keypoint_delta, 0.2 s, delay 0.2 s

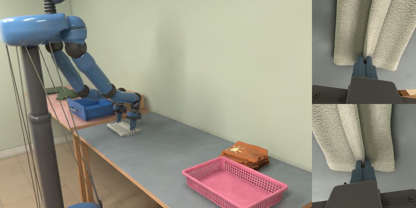R -211 726 2102, -18 98 -11, 82 21 53, 5. L -334 724 2296, -17 98 -11, -82 -21 -53, 4. Base. Camera 759, -2 25 97, 100 6 0

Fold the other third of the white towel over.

R503499503490498492511503506 L502500501489498494510503507 B500500500
